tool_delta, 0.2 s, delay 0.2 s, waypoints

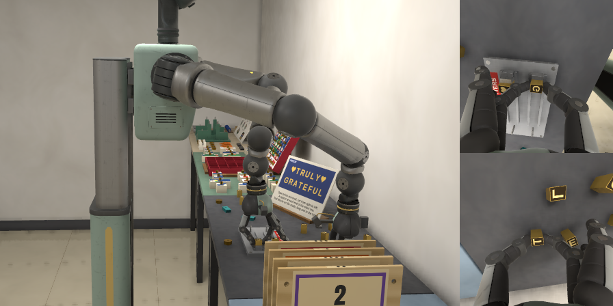R 333 581 1460, 0 100 5, -3 -5 100, 15, tips 0 -16 144, 23 85 142, 0 16 146, -23 85 142. L 99 569 1585, 7 100 0, -99 7 -11, 14, tips 0 17 144, 23 -84 143, 0 -15 146, -23 -78 144. Base. Camera 611, 0 19 98, 100 -2 0

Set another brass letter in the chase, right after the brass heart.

R500500498500500500486t500512495i500493503m500483494r500493503 L501500500500500500486t500490496i500495497m500516493r500501501 B500500500
